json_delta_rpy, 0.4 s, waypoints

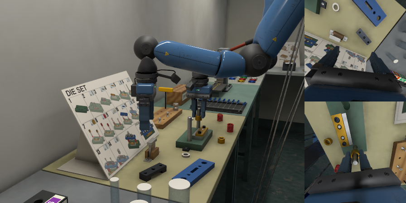R 394 -46 94, 0 0 -100, 96 -29 0, 26. L 565 271 162, 0 0 -100, 0 100 0, 94. Base. Camera 440 1158 450, 12 -96 -25, -99 -12 0

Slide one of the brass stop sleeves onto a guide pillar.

{"right": {"position": {"x": -0.4, "y": 0.3, "z": -45.8}, "rotation": {"roll": 0.1, "pitch": -0.2, "yaw": 0.0}, "grip": 0.00}, "left": {"position": {"x": 0.1, "y": -0.1, "z": -0.1}}, "base": {"forward": -0.1, "left": 0.0, "turn_left": 0.0}}
